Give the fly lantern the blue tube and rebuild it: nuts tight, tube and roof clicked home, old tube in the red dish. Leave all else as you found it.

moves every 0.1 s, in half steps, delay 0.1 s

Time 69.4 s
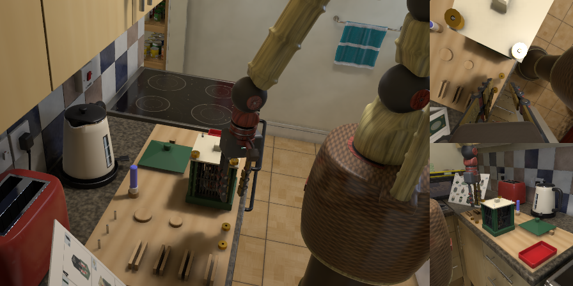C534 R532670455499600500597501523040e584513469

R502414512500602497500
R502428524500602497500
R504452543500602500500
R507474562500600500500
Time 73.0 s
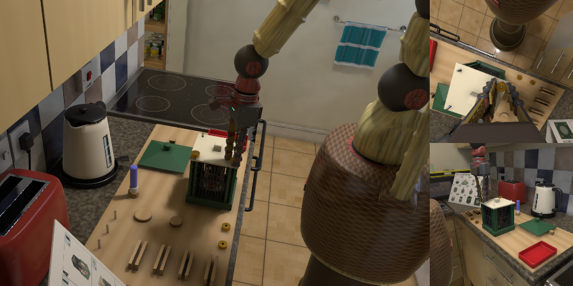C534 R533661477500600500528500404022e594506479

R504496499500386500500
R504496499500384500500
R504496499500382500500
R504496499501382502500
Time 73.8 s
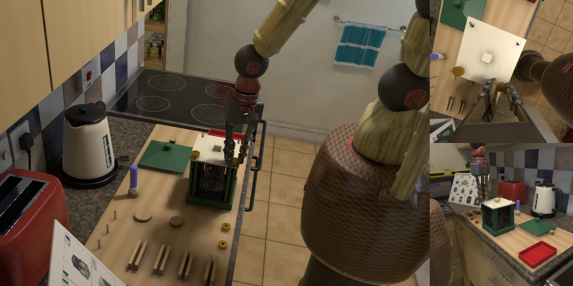C534 R533661477500600500594500534022e594506479

R504496499500382500500
R504496499501384502500
R504496499503384500500
R504496499503382500500
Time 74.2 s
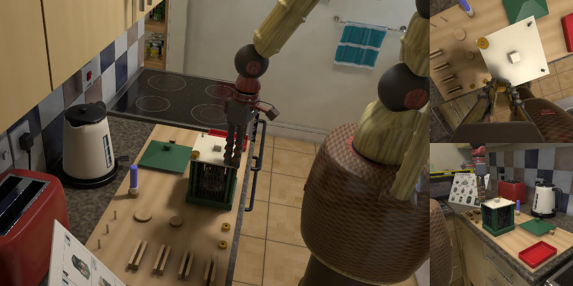C534 R533661477500600500538500592022e594506479

R504496499502382499500
R504496499502384499500
R504496499502384499500
R504496499501384502500
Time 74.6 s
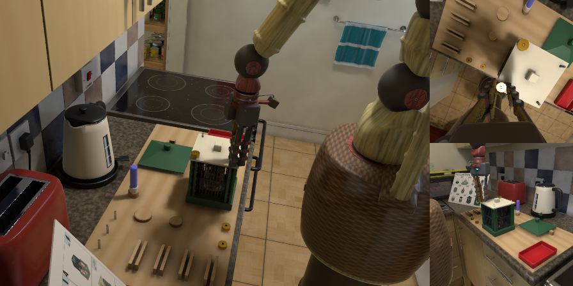C534 R533661477500600500457500590022e594506479

R504496499501384502500
R504496499501382502500
R504496499501382502500
R504496499501384502500
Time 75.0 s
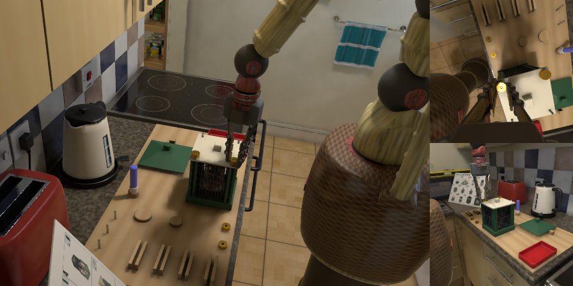C534 R533661477500600500404500529022e594506479

R504496499501384502500
R504496499501382502500
R504496499500382500500
R504496499500384500500
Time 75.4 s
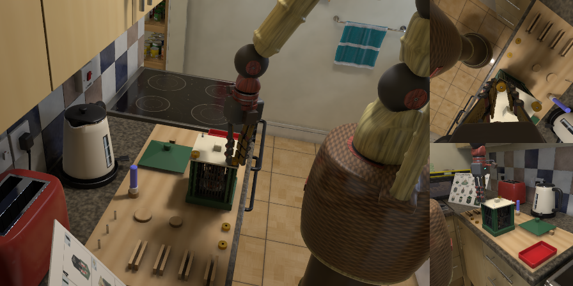C534 R533661477500600500414500449022e594506479

R504496499501384502500
R504496499501390502510
R504496499501426502508
R504496499500468500500
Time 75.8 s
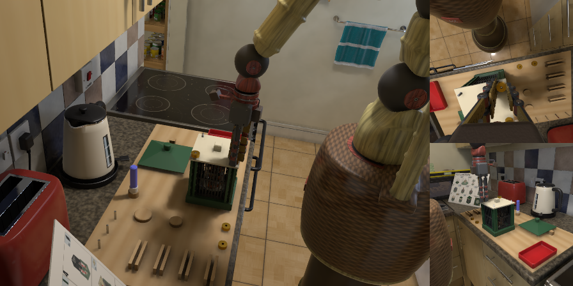C534 R533661477500600500475500403022e594505479

R504496499500490500500
R504496499500504500500
R504496502500546500500
R503498503500590500500
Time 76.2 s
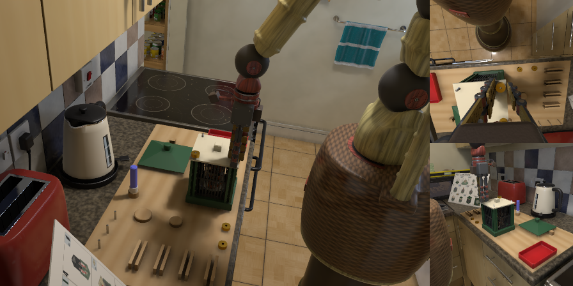C534 R534661476500600500478500402030e595505479

R503498503500612500500
R501498502500614500500
R503496500498616501500
R503496500498616501500
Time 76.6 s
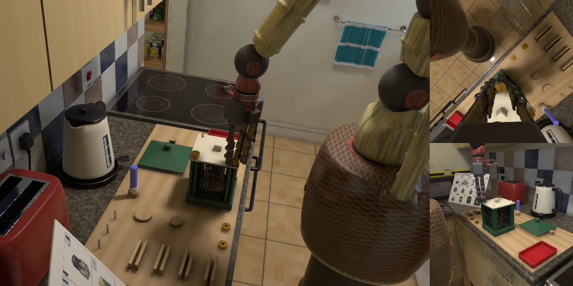C534 R533661476500600500415500447030e594506479

R504496502498616501500
R504498502499616498500
R503498500499616498500
R501496502500616500500
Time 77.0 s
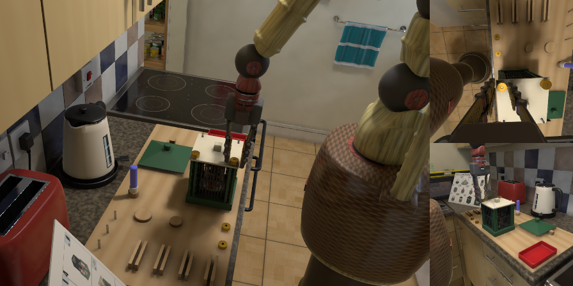C534 R534661476500600500404500527030e594505479

R501496502498616501500
R504496502498616501500
R506496501500616500500
R503496500500616500500
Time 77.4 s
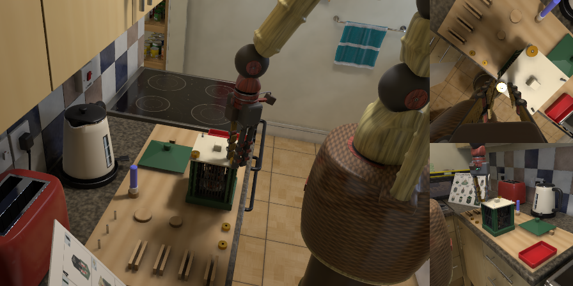C534 R534661477500600500456500590030e594505479

R503498500498616501500
R503498500497616500500
R504496502497616500500
R503496503500616500500
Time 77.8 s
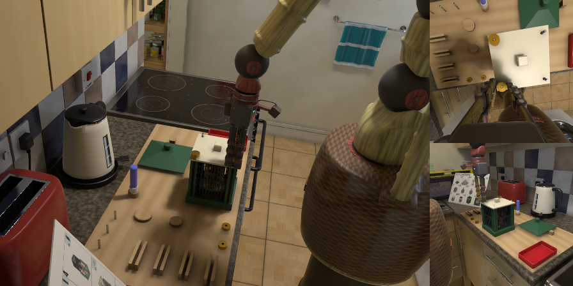C534 R534661476500600500537500593030e594506479

R504498502500616500500
R503498500498616501500
R503496500498616501500
R503496500498616501500
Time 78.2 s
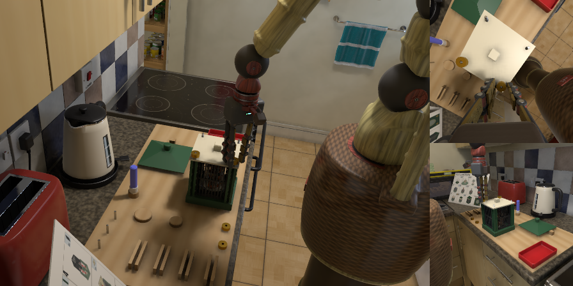C534 R533661476500600500594500535030e594506479

R503496500500616500500
R503498500499616498500
R503498500498616501500
R504496502498616501500
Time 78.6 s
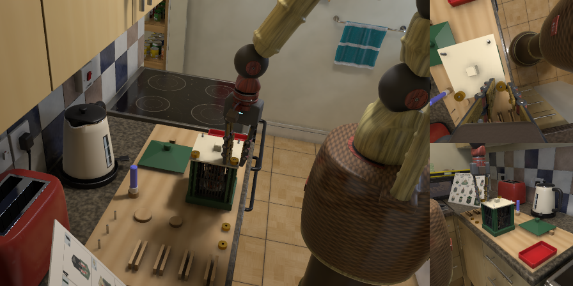C534 R534661476501600500589500454030e594506479

R504496502498616501500
R504496502500608500482
R503498500500568500500
R501496502500526500500
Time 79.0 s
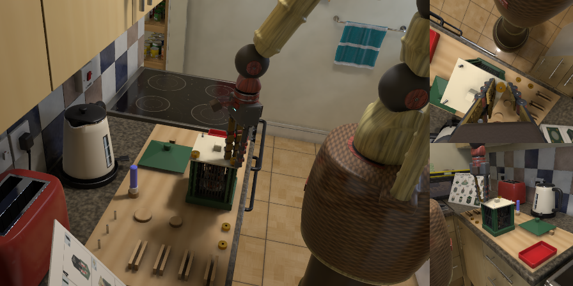C534 R534661476500600500531500405030e594506479

hold
R503496500
hold
hold
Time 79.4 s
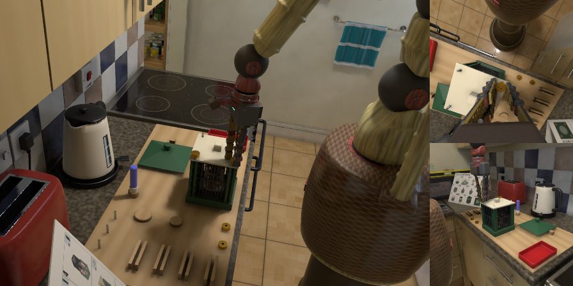C534 R534661476500600500526500403023e594506479

hold
hold
hold
hold
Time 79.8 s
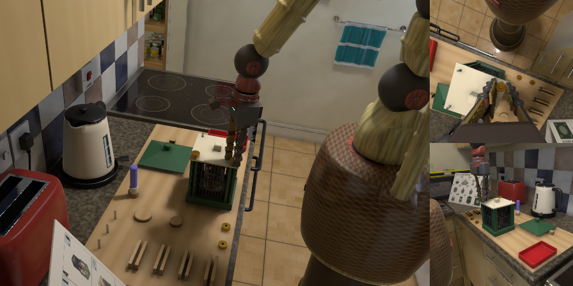C534 R534661476500600500526500403022e594506479

hold
R503498500500454500500
R503498500500408500500
R503498500500386500500
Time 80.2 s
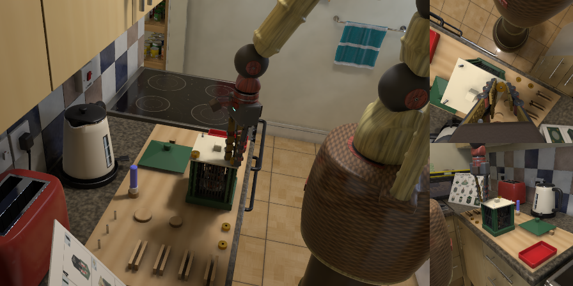C534 R534661477500600500546500411022e594506479

R503498500500384500500
R503496500501382502500
R503496500501382502500
R502498499501384502500
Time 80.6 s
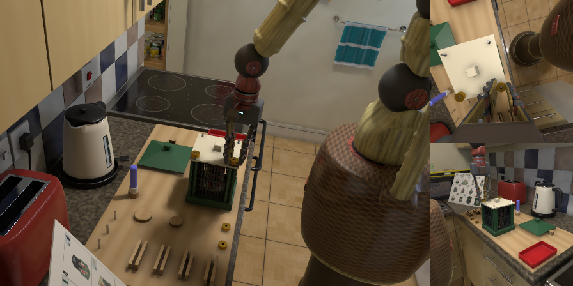C534 R534661477500600500596500473022e594506479

R502498499501384502500
R503498497500382500500
R503498497500382500500
R503498497500384500500
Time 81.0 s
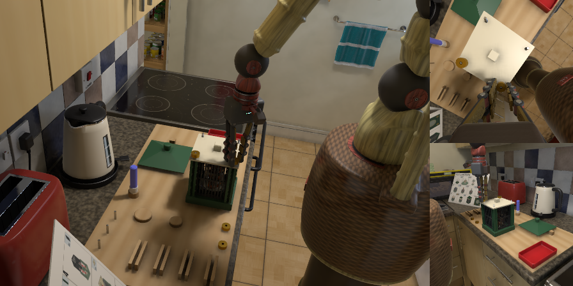C534 R534661477500600500585500553022e594506479

R503498497500384500500
R504498499500382500500
R504498499500382500500
R504498499501384502500
